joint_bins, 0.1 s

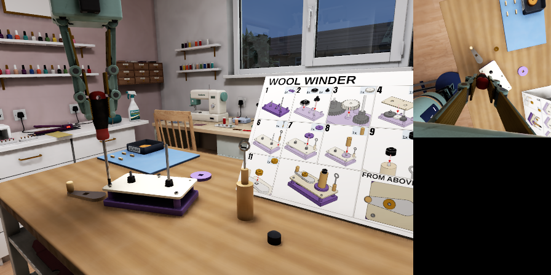R joints -18 21 126 0 33 -42, 575 173 221, 0 0 -100, 86 -50 0, 31. Torso joints 160. Base. Camera 208 -296 270, 84 49 -22, 50 -87 -4

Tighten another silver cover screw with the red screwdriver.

128 128 128 128 128 160 0 128 128 128 128
